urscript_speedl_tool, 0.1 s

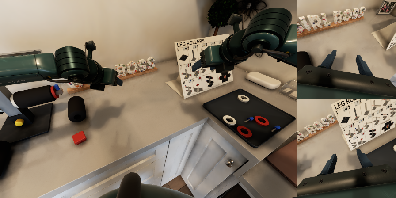R 202 196 414, -11 69 72, 99 0 16, 62. L -148 262 416, 13 69 72, 98 0 -18, 62. Base. Head -7 40. Camera 440, 0 64 77, 100 0 0

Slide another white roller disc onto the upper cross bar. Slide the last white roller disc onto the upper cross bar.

speedl(in_tool([0.000, 0.000, 0.000, 0.00, 0.00, 0.00]), a=5) # right
rq_move(112) # right
speedl(in_tool([0.000, 0.000, 0.000, 0.00, 0.00, 0.00]), a=5) # left
rq_move(111) # left
set_base([0.038, -0.092, -0.57])
set_head([0.00, 0.00])
